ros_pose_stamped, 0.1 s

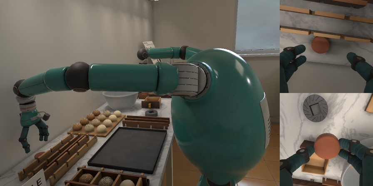R 463 -240 1002, 2 -6 -100, 84 54 -1, 43, tips 0 -30 145, 12 30 147, -12 30 147. L 586 455 934, -1 0 -100, -35 94 1, 78, tips 0 48 146, 12 -47 147, -12 -47 147. Base. Camera -204 862 1327, 52 -81 -26, -85 -53 -6
right_pose: {position: {x: 0.4628, y: -0.2399, z: 1.0021}, orientation: {x: 0.478, y: 0.878, z: -0.019, w: 0.025}}
right_gripper: {position: 0.0431}
right_thumb: {thumb_x: 0.0000, thumb_y: -0.0301, thumb_z: 0.1451}
right_index: {index_x: 0.0115, index_y: 0.0302, index_z: 0.1466}
right_middle: {middle_x: -0.0115, middle_y: 0.0299, middle_z: 0.1466}
left_pose: {position: {x: 0.5857, y: 0.4551, z: 0.9339}, orientation: {x: 0.177, y: -0.984, z: -0.002, w: 0.003}}
left_gripper: {position: 0.0778}
left_thumb: {thumb_x: 0.0000, thumb_y: 0.0480, thumb_z: 0.1457}
left_index: {index_x: 0.0115, index_y: -0.0469, index_z: 0.1468}
left_middle: {middle_x: -0.0115, middle_y: -0.0469, middle_z: 0.1468}
base: {forward: 0.0000, left: 0.0000, turn_left: 0.000}

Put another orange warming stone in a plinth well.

right_pose: {position: {x: 0.4627, y: -0.2397, z: 1.0023}, orientation: {x: 0.478, y: 0.878, z: -0.019, w: 0.025}}
right_gripper: {position: 0.0285}
right_thumb: {thumb_x: 0.0000, thumb_y: -0.0148, thumb_z: 0.1408}
right_index: {index_x: 0.0115, index_y: 0.0179, index_z: 0.1437}
right_middle: {middle_x: -0.0115, middle_y: 0.0171, middle_z: 0.1437}
left_pose: {position: {x: 0.5894, y: 0.4466, z: 0.9209}, orientation: {x: 0.176, y: -0.984, z: -0.002, w: 0.003}}
left_gripper: {position: 0.0704}
left_thumb: {thumb_x: 0.0000, thumb_y: 0.0420, thumb_z: 0.1456}
left_index: {index_x: 0.0115, index_y: -0.0429, index_z: 0.1468}
left_middle: {middle_x: -0.0115, middle_y: -0.0429, middle_z: 0.1468}
